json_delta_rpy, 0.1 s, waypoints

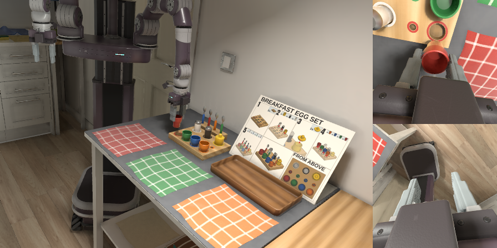R 327 -222 1116, 0 1 -100, 0 -100 -1, 55. L 353 369 907, -1 0 -100, 61 -79 0, 43. Base. Camera 1655 275 1474, -90 10 -42, 6 99 11

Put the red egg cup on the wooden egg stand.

{"right": {"position": {"x": 0.1, "y": 0.2, "z": -0.1}}, "left": {"position": {"x": 15.9, "y": 12.2, "z": -9.5}, "rotation": {"roll": -0.3, "pitch": -0.2, "yaw": 0.0}, "grip": 0.35}, "base": {"forward": 0.0, "left": 0.1, "turn_left": 0.0}}
